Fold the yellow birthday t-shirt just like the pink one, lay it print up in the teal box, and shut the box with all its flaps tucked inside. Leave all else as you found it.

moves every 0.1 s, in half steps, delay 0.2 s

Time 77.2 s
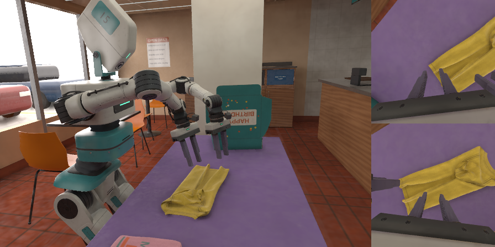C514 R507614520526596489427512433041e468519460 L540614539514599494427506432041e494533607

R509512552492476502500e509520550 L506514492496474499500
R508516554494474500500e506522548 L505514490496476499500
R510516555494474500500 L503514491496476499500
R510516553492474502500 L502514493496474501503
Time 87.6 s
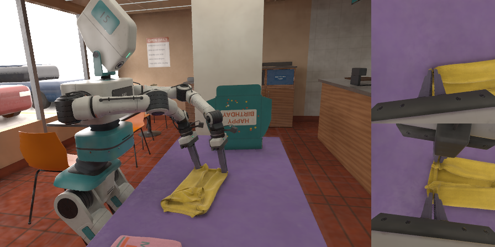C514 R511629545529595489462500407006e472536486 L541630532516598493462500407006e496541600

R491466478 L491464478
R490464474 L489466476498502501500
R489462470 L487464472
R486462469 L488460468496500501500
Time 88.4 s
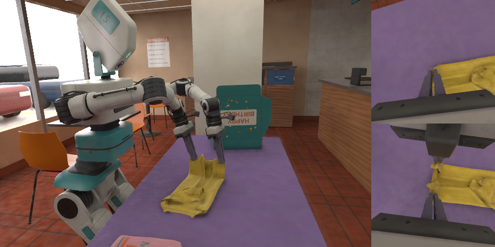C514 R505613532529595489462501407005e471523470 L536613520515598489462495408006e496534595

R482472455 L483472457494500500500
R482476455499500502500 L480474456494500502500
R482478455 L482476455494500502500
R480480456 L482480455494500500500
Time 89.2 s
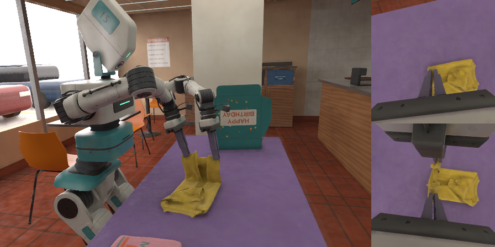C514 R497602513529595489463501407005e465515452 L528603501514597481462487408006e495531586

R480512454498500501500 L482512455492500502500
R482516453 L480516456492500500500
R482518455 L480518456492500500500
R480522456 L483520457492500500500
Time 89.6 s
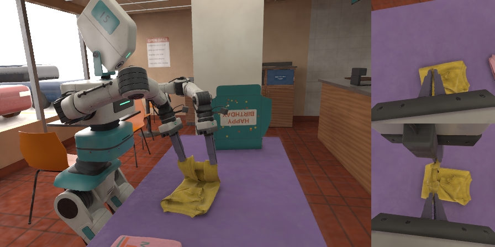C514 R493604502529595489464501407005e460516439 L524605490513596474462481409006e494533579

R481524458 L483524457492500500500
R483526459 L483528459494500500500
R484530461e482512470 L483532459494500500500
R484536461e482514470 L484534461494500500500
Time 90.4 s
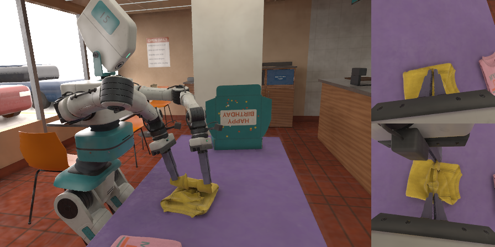C514 R486616485529595489464500407005e452521426 L517617473512593466463472411006e492542569

R489526476 L491524476496500499500
R491524478 L492526480496500499500
R492522481 L493522483496500499500
R493520485 L493518485
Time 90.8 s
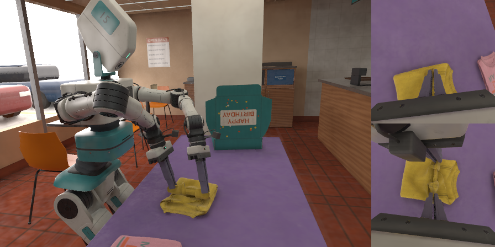C514 R483622479529595489464500407005e449524421 L514623467512592462462469413006e490545565

R495512491 L495512491498500499500
hold
hold
L502500499
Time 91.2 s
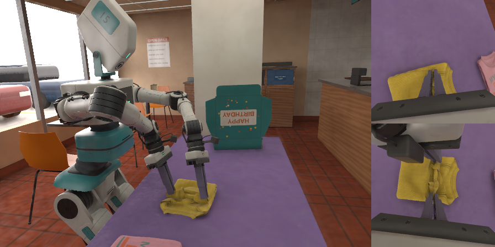C514 R482626476529595489464500407005e447527419 L513626465512591461462468413006e489548563

hold
hold
R500502500500498500525 L500500500500500500523
hold
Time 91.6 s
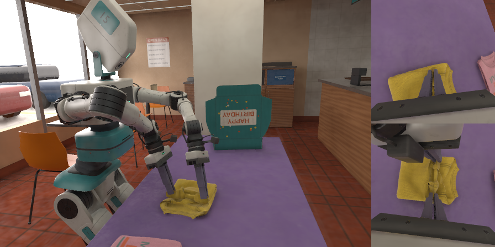C514 R482626476529595489464500407005e447527419 L513626465512591461462468413006e489548563

hold
hold
hold
hold
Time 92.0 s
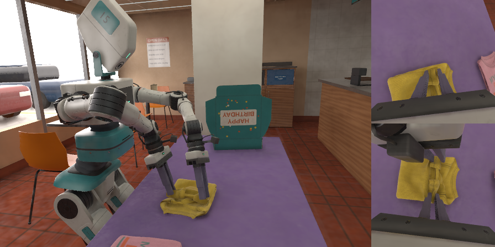C514 R482626476529595489464500407022e447527419 L513626465512591461462468413029e489548563

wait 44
R499500498 L499500498
R495498489495502504500 L495500489498500501500
R492498480489502505500 L492500480496500499500
R491500476487502504500 L490502474496500499500
R490502474487502504500 L488504474496500499500
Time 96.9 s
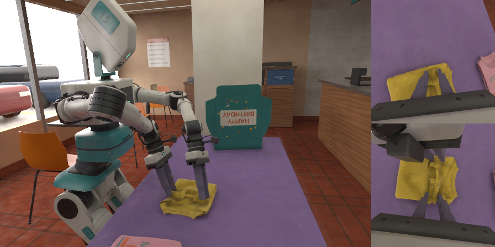C514 R481626475528595487464498407030e447527419 L513626464512591460462467414029e489548562

R487502472489502505500 L487502472496500501500
R487502472493502504500 L487500472494500502500
R489502472496502501500e485506484 L489500472492500502500
R490500474e475516474 L490498474492502502500
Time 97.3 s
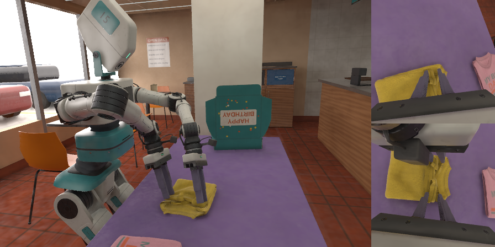C514 R479626470525594478463488408030e448526420 L510626458512590457462464415029e487550558

R488496474e471512473 L490494474492502502500
R491488476e470502476 L491490476492500502500
R492476480504498499500 L492476480492500502500
R493464485508498498500 L493464485
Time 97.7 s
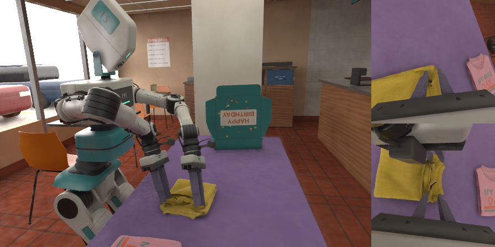C514 R477626464524594476462487408030e443528415 L508626452510587452462459417029e485551556

R497450490510498497500 L498450492502500499500
R500442500511498495500 L498442499506500498500
R503442510511498495500 L502440508510500497500
R507448515510498497500 L507446515511498497500
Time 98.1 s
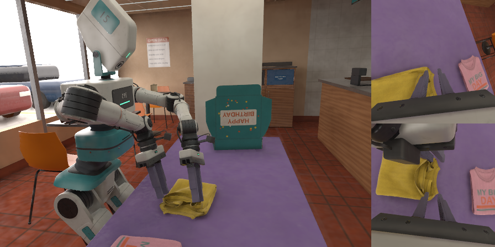C514 R475618460526595482463492407030e432525408 L506618448509586450462457418029e485548555

R505470511506500498500 L506470513
R502492506 L501492504502500499500
hold
R500500500 L500500500
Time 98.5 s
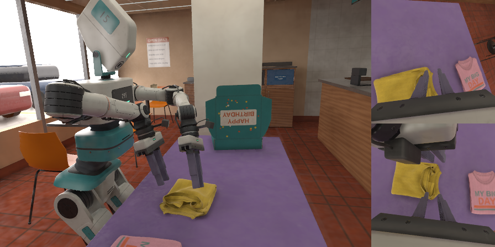C514 R476607463529595489464500407030e425522405 L507607451512589456462463415029e485540554

hold
R502500499502500499500 L500498506502500499503
R502500499502500501500 L492490536506502498500
R500500500502502501500 L483482568510506499500
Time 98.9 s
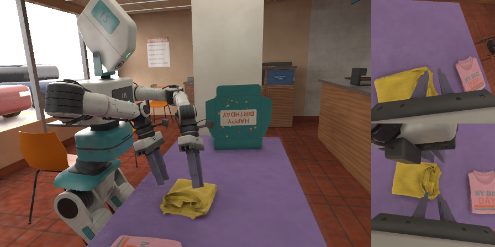C514 R476607463529595489464500407030e425522405 L507607451512589456462463415029e485540554

R501500502502504501500 L479480584513508500500
R501500502502502501503 L478482586515506500503
R501500502504502501500 L479482584516506499500
R501500504504502501500 L480482585516506499500
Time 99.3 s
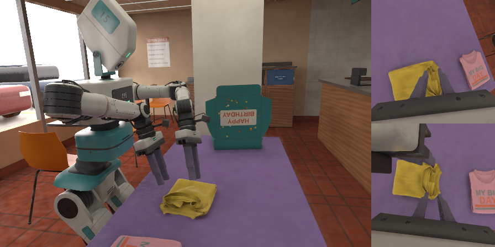C514 R476607463528595490463501407030e425522405 L504604463511591461458469415032e490535564

R501502504502502501500 L480482585515506500500
R501502504502504501500 L480484585515508500503
R502500506504504501500 L482486585515508500500
R504500505504502501500 L482486587515506500500
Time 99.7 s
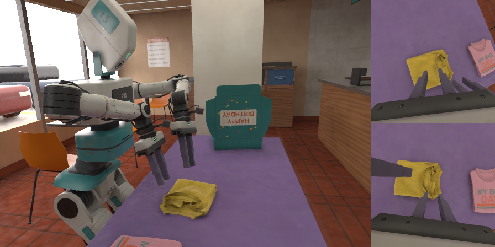C514 R477607463527596492461503408033e424522405 L500600482512595470454479414035e493528577

R503500503502502501500 L482488587515506500500
R501500504503504503504 L482490587515508500503
R504502505505510503500 L482492587513514500500
R506502505505518503506 L482492585511520501500
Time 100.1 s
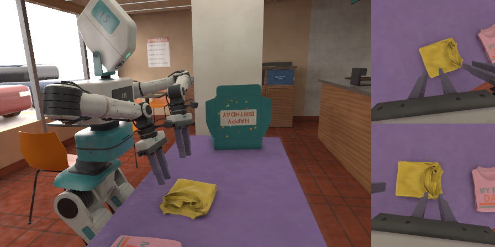C514 R477607464526596494459506409033e424523405 L496597501512597479450488414038e494523589

R506502506504522505500e520490511 L480492585509522503500e490490570
R509500508506524505500e523488514 L478492586507522504503e484490572
R514500511505524503500 L476494587507522504500
R514502511505522503503 L476494587509522502500
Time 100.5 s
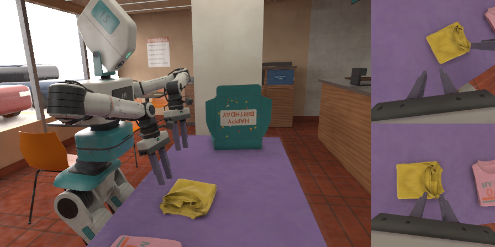C514 R479608466522597495446508416039e428521407 L491594522509599486437494423044e492520609

R516504510506522505500 L478494586509522502500
R518502511506522505500 L478492586507522504500
R519502513505522503500 L480494587507522504500
R519504513505522503504 L482496587507522502503
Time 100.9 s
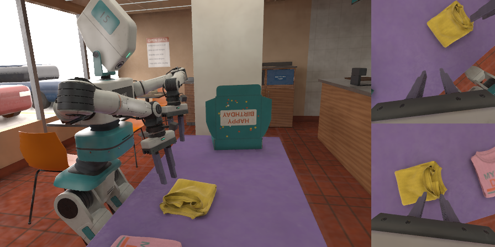C514 R481608468519598495433509426042e432521409 L487593539506599489426497433044e488521621

R519504513506522505500 L486496586507524502500
R519502515505522503500 L490494585509524502505
R519504515505522503500 L492496584509522502500
R519504513506522505504 L496498585507522504500e445510559
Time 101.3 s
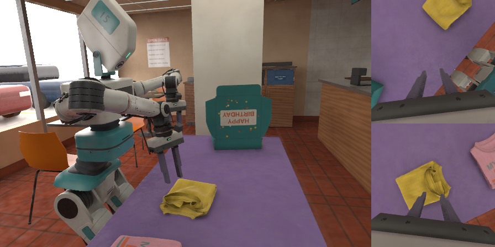C514 R486609471515599496421509439046e437521412 L483592559503600493415499447044e479523639

R516504512506522505500 L502498583507522504500
R516504512503522503500 L508498583507520502500
R516504512503524503500 L513500584506518500500
R516504512503526503500 L515502585504514499500
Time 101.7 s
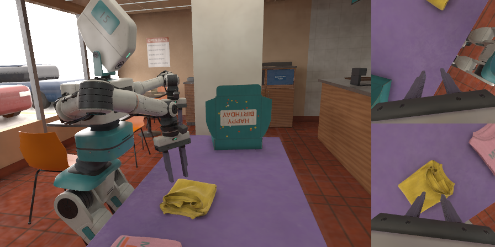C514 R490610474511599498412509454050e442522415 L482591577500600498407499463049e467527653

R517504514502528501500e521496521 L518502587502514499500
R517506516502528501503e522494523 L521500590500514500500
R519506513503528503500 L521502592501512502500
R519506513503528503500 L521502592502512499500
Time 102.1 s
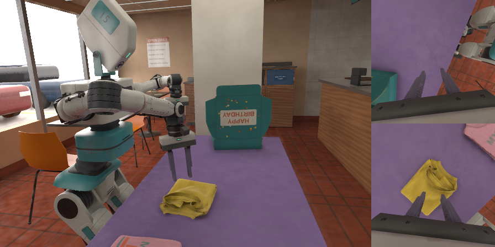C514 R493611477508600498404507473050e446522419 L485591597500600499403500474049e451533663

R519506513501528502500 L521502590502514499500
R515508514501526504503 L519504590502514499500
R515508514503526503500 L520504588502514499500
R516506512502528501500 L521504582502514499500
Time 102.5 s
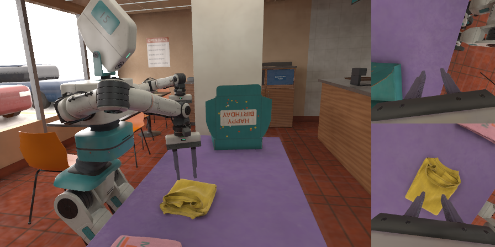C514 R498612480505600498400505498054e452523425 L490592620500600499401500486049e434539669

R514506511502528501500 L521504575502512499500
R509508508501528504500 L520506571502512499500
R506508506501526504500 L517506564502514499500
R504506505502524501500 L519504555502512499500
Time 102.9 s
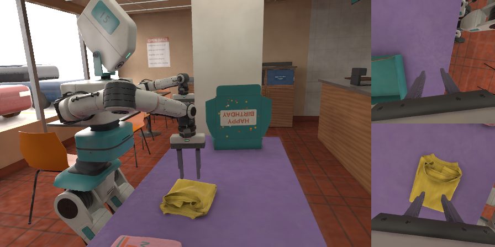C514 R501614483502600499402502519054e455524428 L495593638500600499400500496049e428541670

R501506502502516501500 L521506548502506499500
R500506500 L527508540
R500506500 L536510535
R500506500 L543514533
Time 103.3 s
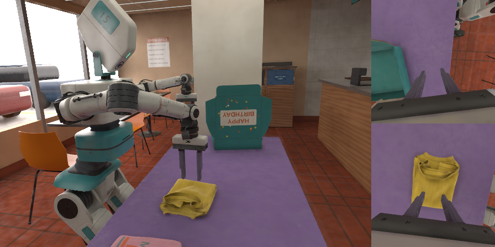C514 R501615484500600500406500534054e456525429 L499594650500600499400500503049e429540670

R500506500 L553516530
R500506500 L560518526
R502506499 L567520521
R500506500 L572520518e563486479
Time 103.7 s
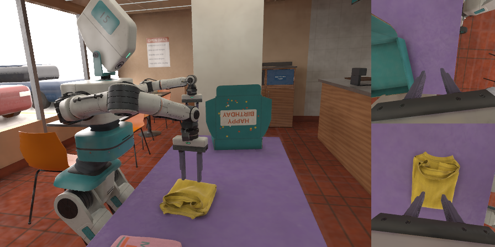C514 R501616484500600500406500534054e456526429 L508597656499600499400499503049e435539669

R500504500e500498500 L577522512e567482473
R500504500 L580524507e571482466
R500506500 L582524502e578494460
R500504500 L577522500e572498455
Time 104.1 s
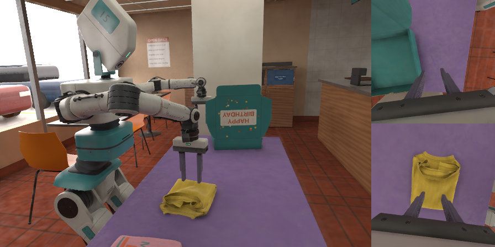C514 R501618484500600500406500534054e456526429 L524602660499600499400499503049e450536664

L548514498
hold
R500500500 L502500499
hold
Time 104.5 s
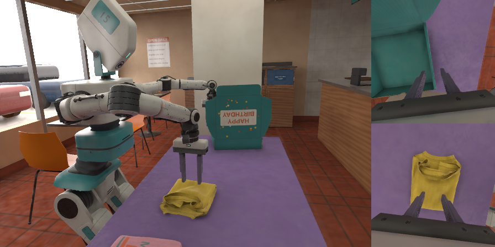C514 R502619484500600500406500534054e456526429 L539606660499600500400499503049e464535655

R500502500
R499512496
R495522491500500500497
R497524489
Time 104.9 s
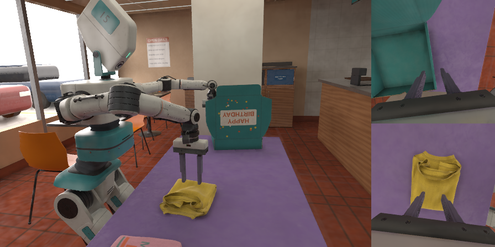C514 R502619484500600500406500534054e456527429 L539606660500600500400500502049e464535656

R496522487
R495518485
R493514485
R493508483
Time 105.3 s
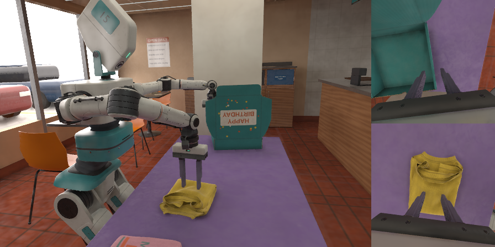C514 R501624481500600500406500533051e455530427 L539606660500600500400500502049e464535656

R492506481500500500497
R494504479500500500508
R491504478
R491504476
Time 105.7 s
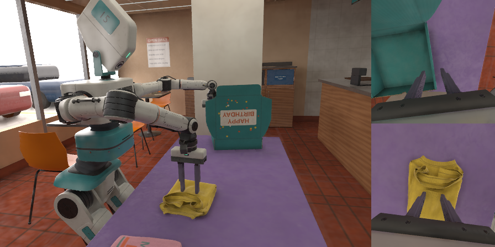C514 R499626477500600500406500534048e453530424 L539606660500600500400500502049e464535656

R492502475
R493502477
R491502478
R491500478
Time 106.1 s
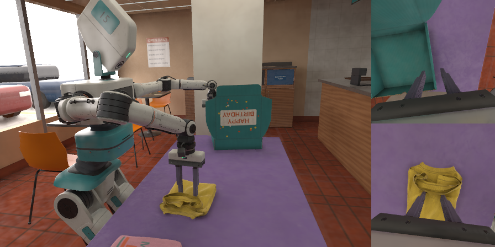C514 R497627472500600500406500534049e450530421 L539606660500600500400500502049e464535656

R492500480
R494500479
R494500479e486490489
R492500480e486492489
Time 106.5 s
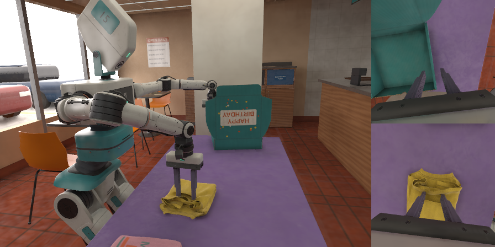C514 R496627467500600500406500534049e447531418 L539606660500600500400500502049e464535656

R492500481
R497500489
R498500494
hold
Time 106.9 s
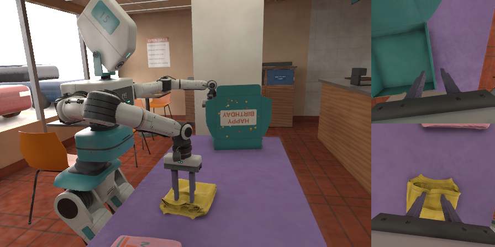C514 R494627463500600500406500533049e444530415 L539606660500600500400500502049e464535656

hold
R501508502
R502514506
R504516505
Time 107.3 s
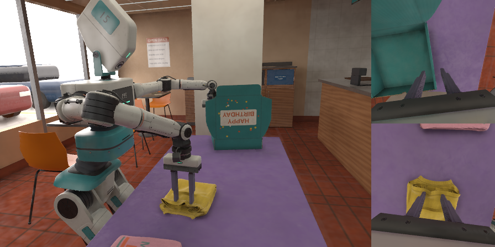C514 R494627462500600500406500533049e443530415 L539606660500600500400500502049e464535656

R503512503
R501510502
R501508502
hold
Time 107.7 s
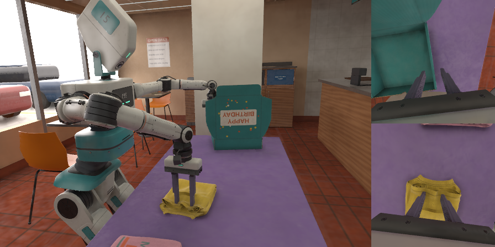C514 R494630463500600500406500534049e445531416 L539606660500600500400500502049e464535656

hold
hold
R498504501
R498504501500496500500
R498504501500486500500
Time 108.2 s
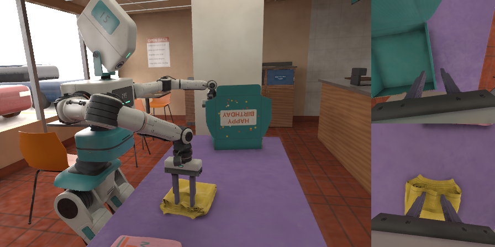C514 R494631463500600500406500533049e445532416 L539606660500600500400500502049e464535656

R498502501500476500500
R496502501500472500500
R496502501500472500500
R496500499500474500500
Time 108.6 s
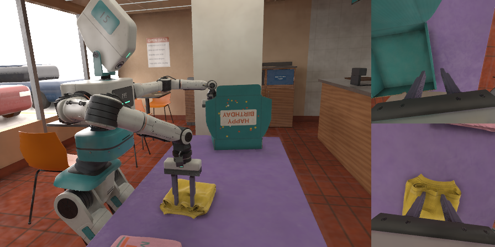C514 R494631463500600500402500518049e445532416 L539606660500600500400500502049e464535656

R494500500500474500500
R494502500500472500500
R493502498500472500500
R491500498500472500500
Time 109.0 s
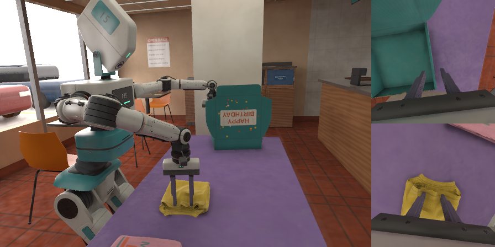C514 R493631464500600500400500500049e444532415 L539606660500600500400500502049e464535656

R492500500500472500500
R492502500500474500500e498494499
R492502500501474502500
R490500501501472502500
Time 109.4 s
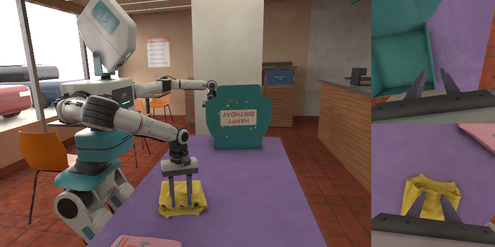C514 R491631463501600500402501479049e443532414 L539606660500600500400500502049e464535656

R489502499500472500500
R491502498500474500500
R492502500498474501500
R492500500498474501500
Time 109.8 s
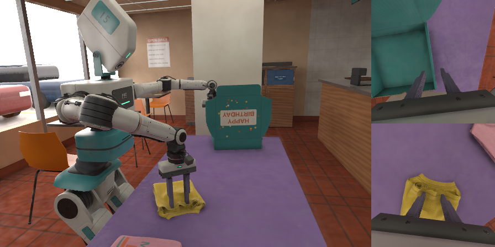C514 R489631463500600500409501458049e442532414 L539606660500600500400500502049e464535656

R491500498500474500500
R489502499500474500500
R490502501501474502500
R490500501501474502500
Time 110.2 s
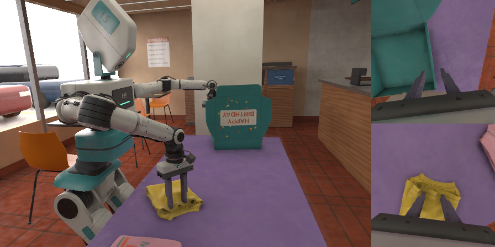C514 R487631463501600500421500439049e441532413 L539606660500600500400500502049e464535656

R490500501500474500500
R487502500500474500500
R487502500500474500500e495494497
R488502502500474500500e498494499
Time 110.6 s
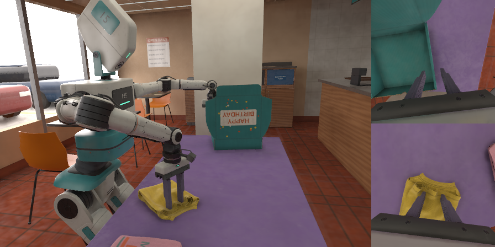C514 R484631464500600500435500424049e440532412 L539606660500600500400500502049e464535656

R488500502500474500500e498496499
R486502502500474500500
R486502502500474500500
R486500502500478500500
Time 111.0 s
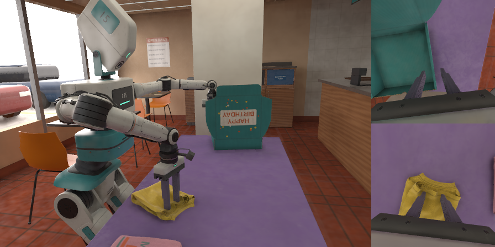C514 R482631464500600500452500412049e439531411 L539606660500600500400500502049e464535656

R482500503500480500500
R480502504501482502500
R480502504501482502500
R478500504500482500500
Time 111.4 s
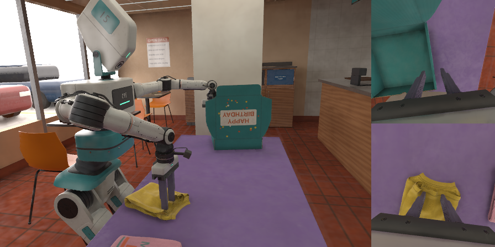C514 R478631465501600500465500406049e438531411 L539606660500600500400500502049e464535656

R478500504500482500500
R486502502498488501500
hold
hold
